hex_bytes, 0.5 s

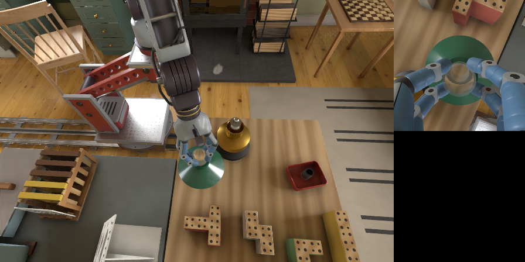R -27 541 238, 12 93 -34, -94 0 -33, 18, tips 19 -17 146, 18 17 146, -18 20 146, -18 -20 146. Base. Camera 702, -5 86 51, 100 6 0

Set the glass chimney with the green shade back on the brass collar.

9B17D739E800800800FA1800800800800800800800800800800800800800800800
